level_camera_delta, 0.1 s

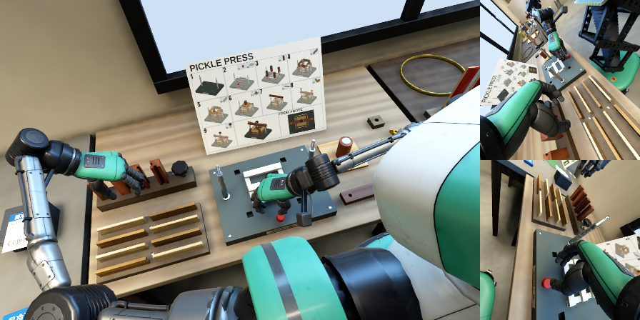R 15 724 356, 0 100 1, -96 -1 28, 33, tips 15 23 125, 24 71 125, 6 71 125, -10 40 66, -21 39 59. L -338 598 355, -1 100 0, -97 -1 -23, 41, tips 15 -19 125, 24 -75 125, 7 -75 125, -10 -40 66, -21 -39 59. Base. Camera 796, -8 81 58, 100 10 0

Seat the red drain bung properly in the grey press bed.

R500503499500499500500t500500500i500500500m500500500r500500501l500500500 L500500500500500500499t500499500i500501500m500501500r499500500l500500500
